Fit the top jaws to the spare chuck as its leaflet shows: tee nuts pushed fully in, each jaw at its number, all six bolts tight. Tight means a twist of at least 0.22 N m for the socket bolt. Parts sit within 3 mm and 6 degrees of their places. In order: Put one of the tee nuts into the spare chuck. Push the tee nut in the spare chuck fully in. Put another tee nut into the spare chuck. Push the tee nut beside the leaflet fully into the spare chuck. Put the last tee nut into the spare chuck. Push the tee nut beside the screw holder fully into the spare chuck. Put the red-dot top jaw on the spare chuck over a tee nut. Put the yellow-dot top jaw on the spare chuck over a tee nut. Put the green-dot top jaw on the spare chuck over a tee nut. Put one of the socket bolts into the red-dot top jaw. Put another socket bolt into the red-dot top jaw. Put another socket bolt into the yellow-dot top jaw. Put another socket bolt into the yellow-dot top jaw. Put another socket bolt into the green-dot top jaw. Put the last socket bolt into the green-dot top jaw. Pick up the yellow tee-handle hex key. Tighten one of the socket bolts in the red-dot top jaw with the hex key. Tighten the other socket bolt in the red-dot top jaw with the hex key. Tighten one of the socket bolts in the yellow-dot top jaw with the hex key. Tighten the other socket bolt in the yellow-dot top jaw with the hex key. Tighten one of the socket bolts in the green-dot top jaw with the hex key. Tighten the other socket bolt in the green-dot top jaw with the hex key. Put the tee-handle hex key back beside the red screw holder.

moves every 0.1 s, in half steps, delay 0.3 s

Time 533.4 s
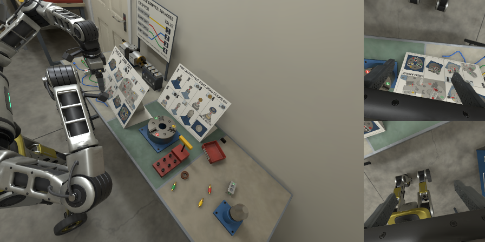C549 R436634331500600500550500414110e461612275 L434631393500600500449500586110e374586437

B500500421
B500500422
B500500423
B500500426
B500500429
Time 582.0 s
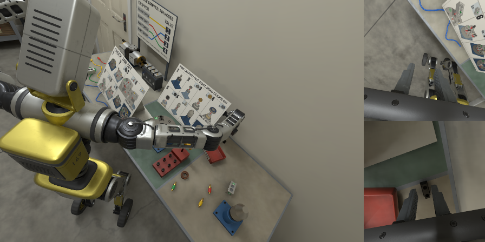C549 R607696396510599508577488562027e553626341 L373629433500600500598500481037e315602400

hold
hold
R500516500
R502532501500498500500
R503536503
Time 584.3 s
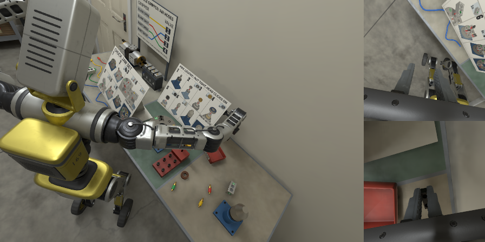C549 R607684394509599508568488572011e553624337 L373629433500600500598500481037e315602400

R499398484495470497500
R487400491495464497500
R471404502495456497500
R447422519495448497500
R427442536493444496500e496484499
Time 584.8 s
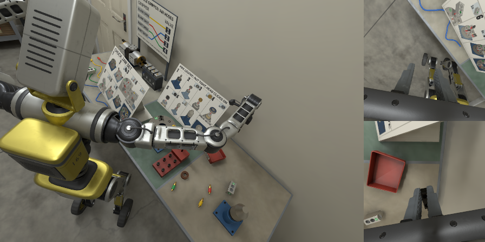C549 R606655390509599508542489590011e553620335 L373629433500600500598500481037e315602400

R417466543493444496500
R410482549495446497500
R409496551494448500500
R407502552494450500500
R406514548496454499500
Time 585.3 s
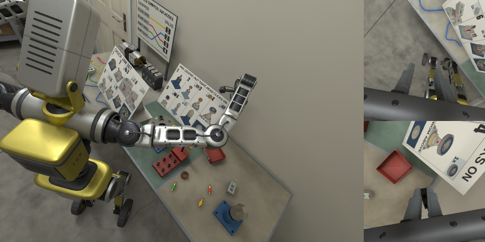C549 R585644400510599507491494599011e553617335 L373629433500600500598500481037e315602400

R408528541498458499500
R413544531498466501500
R419558523498476501500
R429570512498486501500
R440574503498492501500
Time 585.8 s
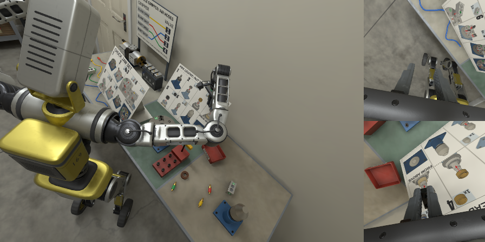C549 R562649411509599506456499590011e552617339 L373629433500600500598500481037e315602400

R458564500
R473546500e501504496
R487522498e500496494
R496504499
R500500500
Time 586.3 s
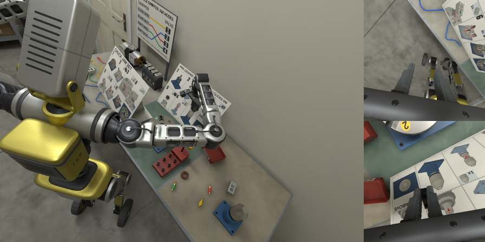C549 R547667412509599505449500586011e553620338 L373629433500600500598500481037e315602400

hold
hold
B500500492
B501500478
R501500498 B503500464
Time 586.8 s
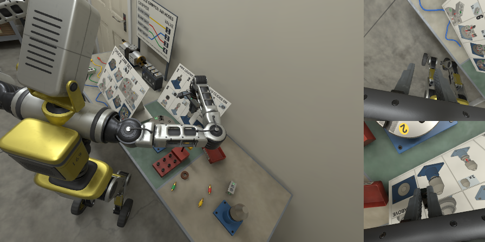C549 R547667412509599505449500586011e553619338 L373629433500600500598500481037e315602400

L503500501 B504500451
R502500499 L503500501 B505500441
B505500434
R502500499 L502500499 B505499430
B505499430
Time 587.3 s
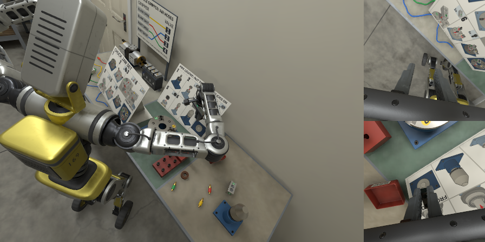C549 R560667390509599504465500594011e553619319 L392629442500600500593500464037e327602417

B504500435
B504500442
B503500452
B503500464
R499500501 B502500479
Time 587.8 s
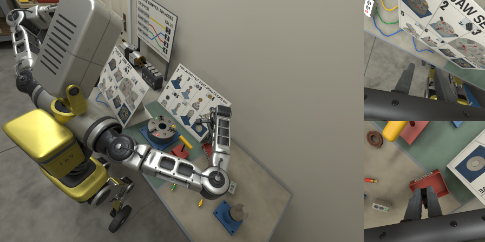C549 R571667356510599502489500599011e546619289 L421629448500600500581500442037e353602440

L497500500
R498498504 L496500501
hold
R500500500
hold
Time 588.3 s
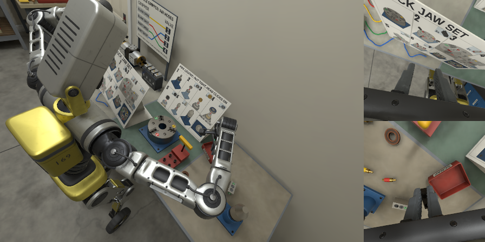C549 R572667350510599501495500600011e543619281 L427629448500600500578500437037e361602446

hold
hold
R506504503497484500500
R513510507497468500500
R517516512496454501500
R518518513494446500500
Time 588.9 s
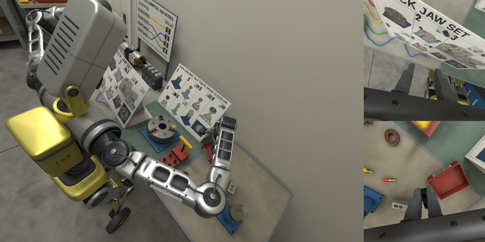C549 R572667350510599501493500600011e543619282 L427629448500600500578500437037e360602446

R517520515494442500500
R515520516494440500500
R512518516494440500500
R510518516494440500500
R507518516494440500500
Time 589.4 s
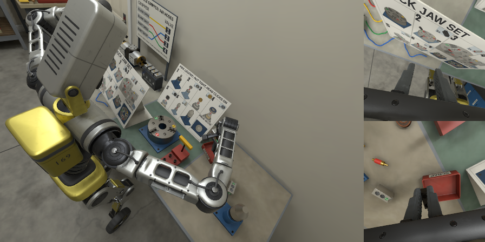C549 R577672353509600500447504585011e545619287 L427629448500600500578500437037e360602446

R505518517493440501500e505496520
R501516518493440501500e505490523
R497514520494440500500e505498520
R490514521496440501500e504502516
R484516521496442501500
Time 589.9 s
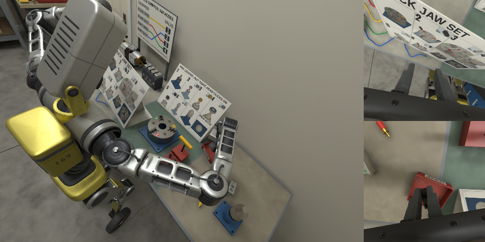C549 R579678358508600499407508536011e547619292 L427629448500600500578500437037e361602446

R475514523496442501500
R467512526494440503500
R454512530494440503500
R441512534496440501500
R433508534496440501500
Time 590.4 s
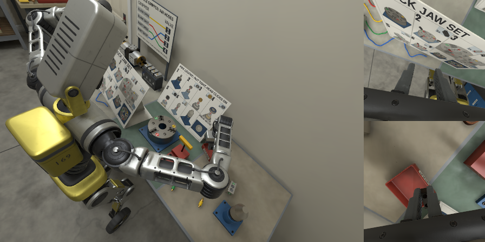C549 R574682365507600498402507479011e548619297 L427629448500600500578500437037e361602446

R427506536494440503500
R424508536494442503500e503492535
R426508535494442503500e502490540
R427508534497446503500
R430508531497454503500
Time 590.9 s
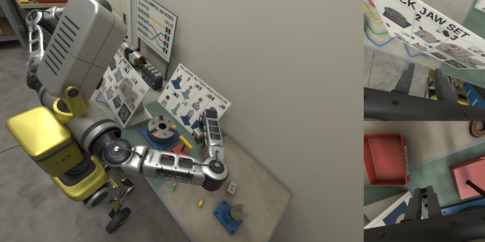C549 R555685375507600497430503429011e549619305 L427629448500600500578500437037e361602446

R443506524497472503500
R460508516499490501500
R480506508
hold
R499498499
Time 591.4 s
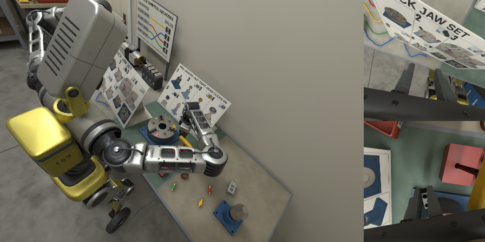C549 R538687382506600497458500409011e549618314 L427629448500600500578500437037e361602446

R500498500500498500500
hold
hold
hold
R497500500
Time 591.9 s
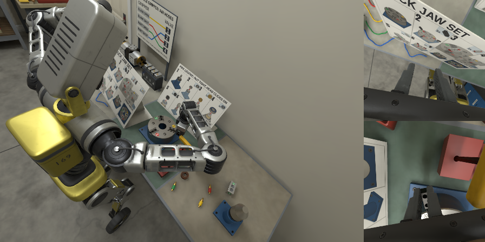C549 R538687382506600497459500409011e549618315 L427629448500600500578500437037e361602446

R493500501
R491500503
R493500504
R494500500
R497498497500498500500
R497496500499496501500
